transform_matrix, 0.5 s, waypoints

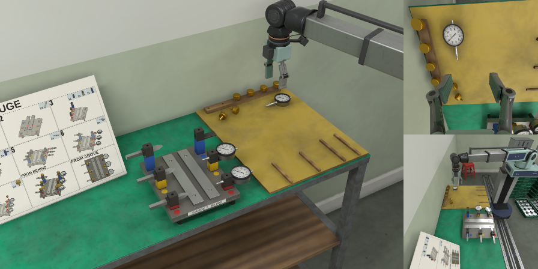R 308 -741 143, 1 0 -100, 0 100 0, 66. Base. Camera 1103 341 926, -35 -72 -60, -89 45 -3
matrix: -1.000 0.004 0.007 0.308 0.004 1.000 0.004 -0.741 -0.007 0.004 -1.000 0.143; gripper: 0.066
base: 0.000 0.000 0.000

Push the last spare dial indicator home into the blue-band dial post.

matrix: -1.000 -0.005 -0.002 0.242 -0.005 1.000 -0.004 -0.784 0.002 -0.004 -1.000 0.074
